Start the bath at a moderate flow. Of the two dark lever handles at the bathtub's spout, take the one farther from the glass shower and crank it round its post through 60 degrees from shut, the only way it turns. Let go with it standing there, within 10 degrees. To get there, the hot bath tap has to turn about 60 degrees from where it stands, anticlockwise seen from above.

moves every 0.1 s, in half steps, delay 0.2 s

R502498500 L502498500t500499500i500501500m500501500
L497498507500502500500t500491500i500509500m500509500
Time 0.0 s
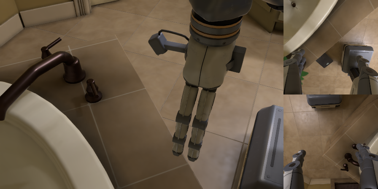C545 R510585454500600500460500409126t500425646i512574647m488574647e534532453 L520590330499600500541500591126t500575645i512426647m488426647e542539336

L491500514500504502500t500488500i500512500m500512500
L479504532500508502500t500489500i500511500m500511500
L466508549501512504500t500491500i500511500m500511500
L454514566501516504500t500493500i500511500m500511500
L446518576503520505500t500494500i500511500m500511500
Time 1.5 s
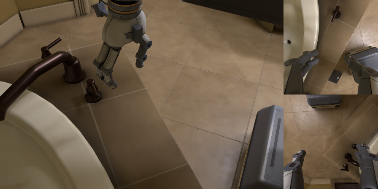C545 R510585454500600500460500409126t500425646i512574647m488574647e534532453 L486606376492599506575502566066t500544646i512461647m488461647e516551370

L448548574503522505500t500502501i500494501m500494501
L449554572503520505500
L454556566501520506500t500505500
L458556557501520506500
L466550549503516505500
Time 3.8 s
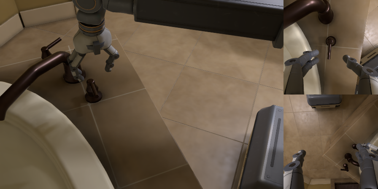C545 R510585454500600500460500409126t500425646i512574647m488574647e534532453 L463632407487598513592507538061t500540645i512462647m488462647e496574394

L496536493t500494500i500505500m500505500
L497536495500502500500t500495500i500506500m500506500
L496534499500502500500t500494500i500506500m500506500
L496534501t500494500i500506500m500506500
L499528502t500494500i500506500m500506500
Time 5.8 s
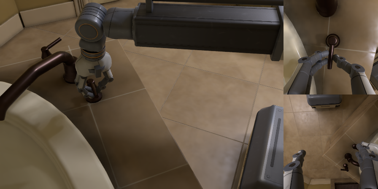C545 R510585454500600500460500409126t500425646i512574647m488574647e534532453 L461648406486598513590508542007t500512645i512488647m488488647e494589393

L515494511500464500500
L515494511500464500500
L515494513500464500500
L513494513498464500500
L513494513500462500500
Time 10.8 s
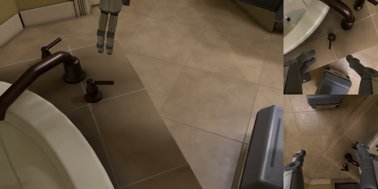C545 R510585454500600500460500409126t500425646i512574647m488574647e534532453 L475613417481598494510508599080t500549646i512452647m488452647e509558412

hold
hold
hold
hold
hold
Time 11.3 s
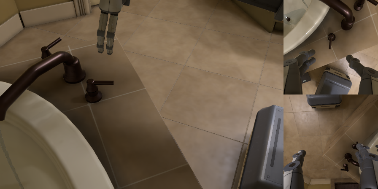C545 R510585454500600500460500409126t500425646i512574647m488574647e534532453 L475613417481598494510508599080t500549646i512452647m488452647e509558412

hold
hold
hold
hold
hold
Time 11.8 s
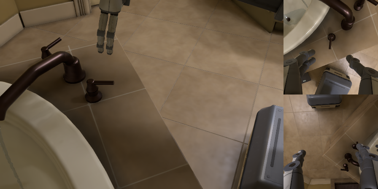C545 R510585454500600500460500409126t500425646i512574647m488574647e534532453 L475613417481598494510508599080t500549646i512452647m488452647e509558412

done
